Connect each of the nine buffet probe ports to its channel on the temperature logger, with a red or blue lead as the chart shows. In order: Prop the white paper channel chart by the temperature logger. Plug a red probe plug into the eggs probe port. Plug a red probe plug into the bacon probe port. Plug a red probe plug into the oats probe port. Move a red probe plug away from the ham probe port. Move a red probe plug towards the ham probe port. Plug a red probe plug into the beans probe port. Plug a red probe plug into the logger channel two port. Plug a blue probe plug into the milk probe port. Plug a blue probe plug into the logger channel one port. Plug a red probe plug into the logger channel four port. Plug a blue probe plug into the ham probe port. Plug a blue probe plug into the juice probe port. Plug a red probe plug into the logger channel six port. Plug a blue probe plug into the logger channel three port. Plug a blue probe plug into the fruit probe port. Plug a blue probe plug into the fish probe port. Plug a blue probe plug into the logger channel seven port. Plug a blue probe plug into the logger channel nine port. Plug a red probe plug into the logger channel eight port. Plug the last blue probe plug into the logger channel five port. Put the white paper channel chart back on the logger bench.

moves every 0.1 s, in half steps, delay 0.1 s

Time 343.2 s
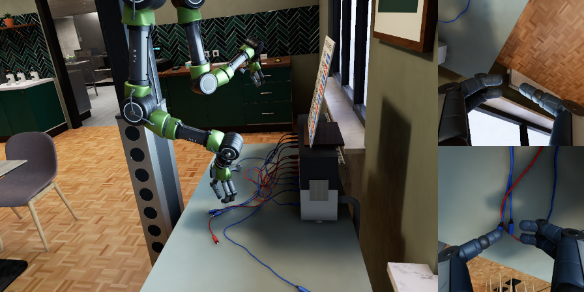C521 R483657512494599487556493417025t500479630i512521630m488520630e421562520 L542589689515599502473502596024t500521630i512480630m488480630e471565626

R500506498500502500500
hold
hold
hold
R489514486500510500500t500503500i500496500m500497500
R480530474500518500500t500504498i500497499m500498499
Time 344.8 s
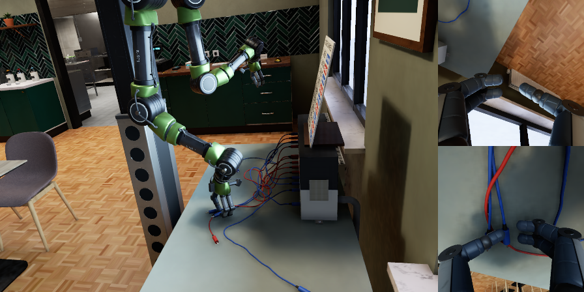C521 R481668506493599488552494415017t500482629i512517631m488517631e427563522 L542589689516599502473502596024t500521630i512480630m488480630e471565626

R507506484498482498500
R507508484498484498500t500499502
R502516489500488500500
R499522494500492500500
R497522497t500499503
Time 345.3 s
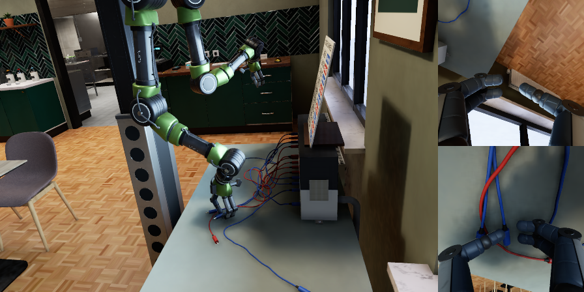C521 R482668504494599488561494421017t500483628i512517630m488517631e429564521 L542589689516599502473502596024t500521630i512480630m488480630e471565626

hold
hold
Rt500497504
Rt500496504
Rt500496505
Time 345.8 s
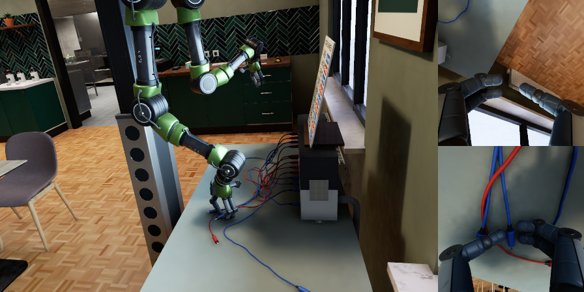C521 R482669504495599488562494422016t500484628i512517630m488517631e430564521 L542589689516599502473502596024t500521630i512480630m488480630e471565626

Rt500502503i500495501m500495500
Rt500502502i500495500
R501512494t500503502i500495500m500495500
Rt500502502i500496501m500495500
Rt500497503i500496501m500500499
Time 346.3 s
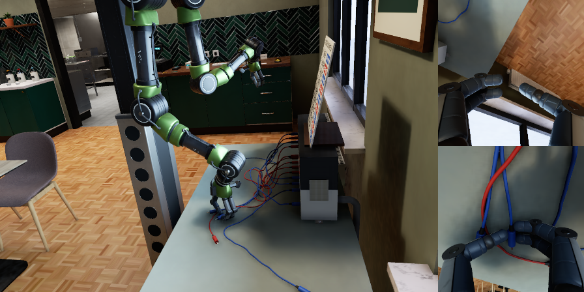C521 R482669504495599488562494422008t500487627i512512630m488513631e430564521 L542589689516599502473502596024t500521630i512480630m488480630e471565626

Rt500500501i500499500m500497498
Rt500506497i500495497m500493496
Rt500511494i500491495m500489494
Rt500512494m500488494
hold
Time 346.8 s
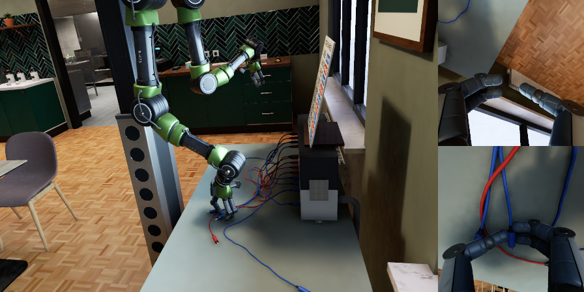C521 R482670504495599488562493422005t500489626i512510628m488511630e430564521 L542589689516599502473502596024t500521630i512480630m488480630e471565626

Rt500510495
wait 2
R497502497
R498498498
R498492498
R500484498
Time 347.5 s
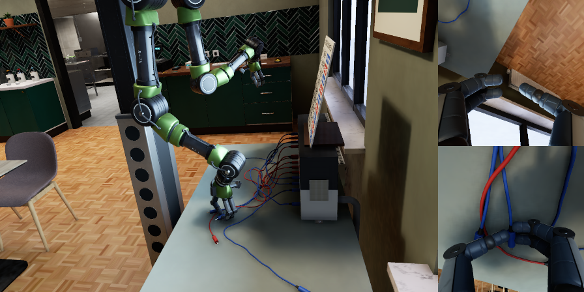C521 R482670504495599487562493422004t500489626i512510629m488511630e429564521 L542589689515599502473502596024t500521630i512480630m488480630e471565626

R501466496500494500500
R503448493500486500500
R508442488500468500500
R516446480500452500500
R523454475500438500500
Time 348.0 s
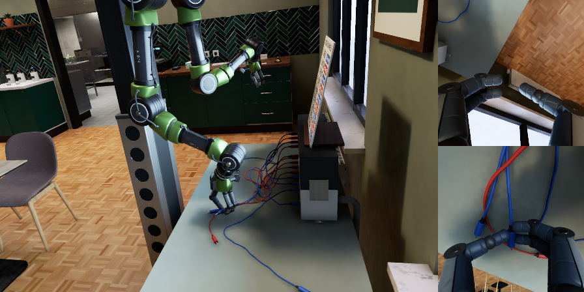C521 R483662502496599487570493429004t500489626i512510629m488511630e427563522 L542589689516599502473502596024t500521630i512480630m488480630e471565626

R527460472500430500500
R531464475500426500500
R534468478498424500500
R540472485498422500500
R543476493500420500500
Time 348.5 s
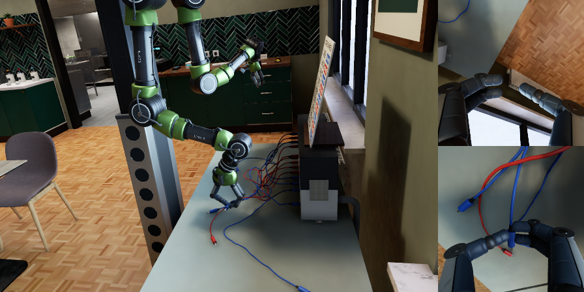C521 R490654497503599487595493470004t500489626i512510629m488511630e428564520 L542589689515599502473502596024t500521630i512480630m488480630e471565626

R549478498500420500500
R553480501500420500500
R556480504500418500500
R557482508498418500500
R558484514500420500500
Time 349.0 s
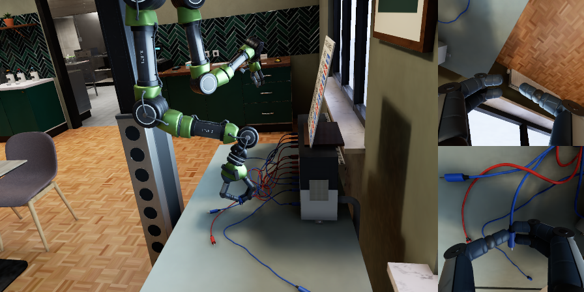C521 R502650497510599491595493531004t500489626i512510629m488511630e432564517 L542589689515599502473502596024t500521630i512480630m488480630e471565626

R560488520500422500500
R561492526500424500500
R562494532500424498500
R565496537500426498500
R568500541500426500500
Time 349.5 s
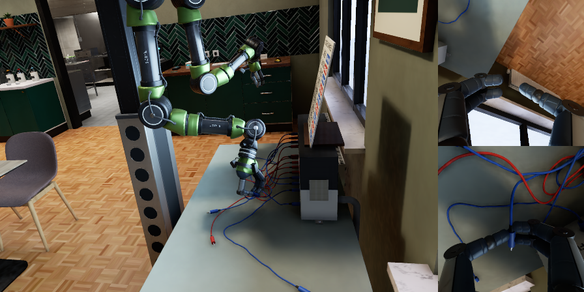C521 R513648502513599497569493572004t500489626i512510629m488511630e435565516 L542589689515599502473502596024t500521630i512480630m488480630e471565626

R572506542500426500500
R579514544502428500500
R581528544506434499500
R582538540506444499500
R575544525506460499500
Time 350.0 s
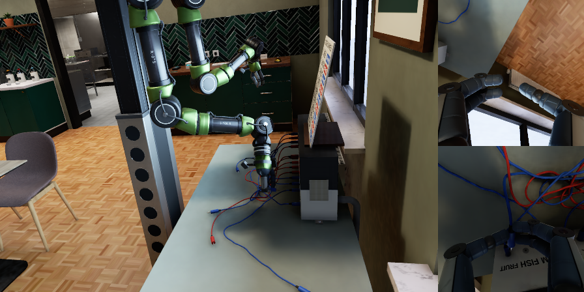C521 R529651511513599505527492596004t500489626i512510629m488511630e444565516 L542589689515599502473502596024t500521630i512480630m488480630e471565626

R564542513504476499500
R549536502
R538530496
R525522495
R515514495
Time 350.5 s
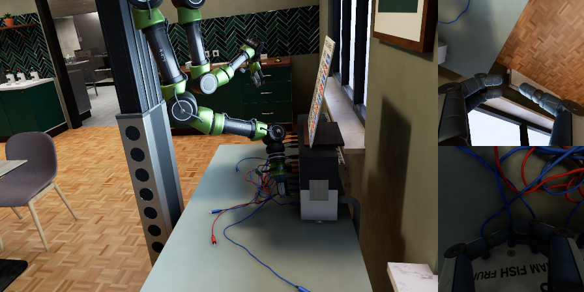C521 R540659513512599509513490599004t500489626i512510629m488511630e458564517 L542589689515599502473502596024t500521630i512480630m488480630e471565626

R507506496
hold
R502500500
hold
hold
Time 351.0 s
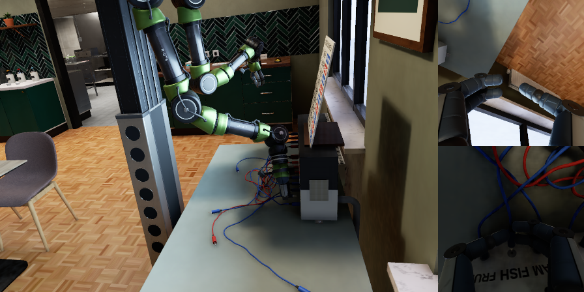C521 R542660513512599509513490599004t500489626i512510629m488511630e461564517 L542589689515599502473502596024t500521630i512480630m488480630e471565626

hold
R506502499
R514506497
R517506494
R517504494
